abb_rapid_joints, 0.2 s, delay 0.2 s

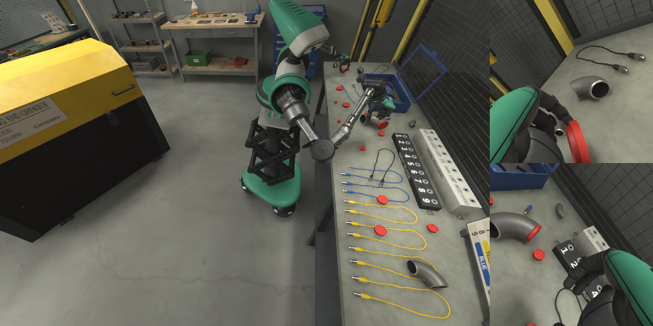R joints 57 52 -29 126 65 -92 27, 459 -166 1045, 0 1 -100, 90 43 1, 42, tips 15 18 124, 23 75 125, 6 75 125, -10 40 66, -22 39 59. L joints 21 102 -46 79 64 -9 63, 467 712 902, 33 6 -94, -73 -62 -30, 37, tips 14 -10 124, 15 -80 125, 7 -45 63, -10 -42 56, -22 -42 51. Torso joints 240. Base. Camera 49 -1055 1647, -19 63 -75, 98 21 -7
T_ROB_R: MoveAbsJ [56.6,52.4,-28.5,126.4,65.5,-92.1,27.5], vmax, fine, tool0;
T_ROB_R: g_MoveTo 41.8;
T_ROB_R: Set_thumb [14.8,18.3,124.4];
T_ROB_R: Set_index [23.5,74.8,125.0];
T_ROB_R: Set_middle [6.1,75.3,125.4];
T_ROB_R: Set_ring [-9.5,40.3,66.1];
T_ROB_R: Set_little [-21.7,38.5,59.3];
T_ROB_L: MoveAbsJ [20.5,102.1,-46.3,79.0,63.5,-9.2,62.8], vmax, fine, tool0;
T_ROB_L: g_MoveTo 36.9;
T_ROB_L: Set_thumb [14.4,-10.4,124.2];
T_ROB_L: Set_index [14.8,-79.9,125.3];
T_ROB_L: Set_middle [6.6,-44.8,62.6];
T_ROB_L: Set_ring [-9.9,-42.1,56.1];
T_ROB_L: Set_little [-21.8,-41.6,51.2];
Set_torso [240.1];
Set_base [0.0,0.0,0.0];

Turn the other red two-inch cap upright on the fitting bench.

T_ROB_R: MoveAbsJ [56.3,52.5,-28.6,126.4,65.3,-91.9,27.4], vmax, fine, tool0;
T_ROB_L: MoveAbsJ [4.3,106.2,-39.3,76.9,79.8,0.6,62.4], vmax, fine, tool0;
T_ROB_L: g_MoveTo 21.6;
T_ROB_L: Set_thumb [15.3,-23.2,123.3];
T_ROB_L: Set_index [15.9,-67.3,123.4];
T_ROB_L: Set_middle [6.6,-44.5,62.8];
T_ROB_L: Set_ring [-10.0,-42.3,56.0];
T_ROB_L: Set_little [-21.4,-41.6,51.1];
Set_torso [241.4];
Set_base [0.0,0.1,0.0];
